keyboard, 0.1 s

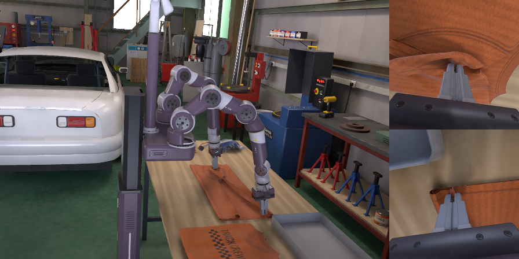R 383 805 1536, 16 99 4, -96 16 -23, 5. L 177 782 2017, 11 99 3, -24 0 97, 4. Base. Camera 1654, 2 27 96, 100 -7 0

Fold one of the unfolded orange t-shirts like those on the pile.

R> a2 f2 x5 L> a5 f5 s1 x3
